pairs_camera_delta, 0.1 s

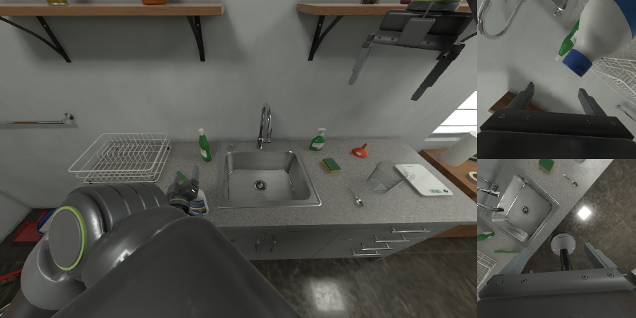R 317 -161 356, 0 71 71, 72 49 -49, 110. L -197 57 615, -6 -66 75, -84 45 32, 89. Camera 1652, 0 -71 -71

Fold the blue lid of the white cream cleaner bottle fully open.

R: position x=+0 y=+0 z=+0 | L: position x=+3 y=+12 z=+9 rotation rx=-4.1 ry=-3.5 rz=+7.8
